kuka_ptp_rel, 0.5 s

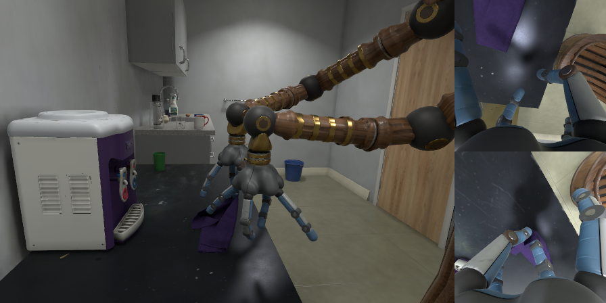R joints 62 64 -104 93 62 -79 -60, 650 -362 847, 1 0 -100, -13 99 0, 0, tips 0 -9 181, 115 0 177, -1 8 183, -116 0 177. L joints -73 44 73 81 -42 -96 57, 626 -97 848, -1 1 -100, -57 -82 0, 46, tips 0 33 179, 146 0 157, 0 -33 179, -146 0 157. Torso joints 458. Camera 774 538 1197, -10 -97 -21, -100 10 2

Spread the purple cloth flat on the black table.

R: PTP_REL {A1 2.47, A2 0.12, A3 -1.81, A4 1.74, A5 -0.62, A6 1.06, A7 -4.17}
L: PTP_REL {A1 0.76, A2 1.03, A3 -0.93, A4 -2.66, A5 -0.58, A6 0.98, A7 1.62}
L: GRIP(46.5)
